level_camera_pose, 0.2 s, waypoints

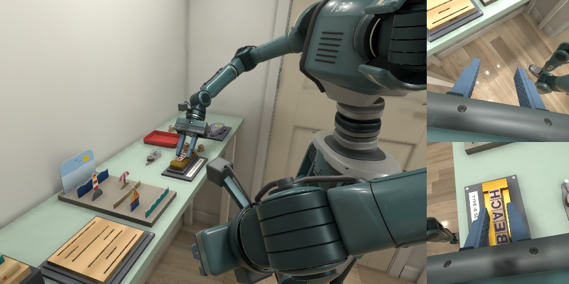R -79 388 756, -22 72 -66, -95 0 31, 27. L 21 303 288, -29 74 61, 90 0 43, 52. Base. Camera 438, 2 41 91, 100 -5 0
R480597439478572434405500531027 L505576322471574561590500543052 B500500500

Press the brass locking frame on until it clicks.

R481598439479572434405500531027
